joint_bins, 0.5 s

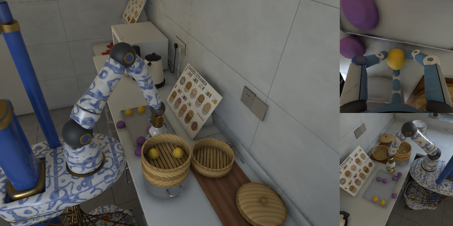R joints -27 40 -11 122 20 19 19, 423 112 32, 0 0 -100, 94 -34 0, 42, tips 0 -29 146, 25 15 146, -25 14 146. Torso joints 581. Base. Camera 121 -741 968, 31 72 -62, 93 -37 3

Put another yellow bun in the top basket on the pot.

95 77 86 120 101 200 152 50 128 128 128 128 128 128 128 128 128 128 128 128 128
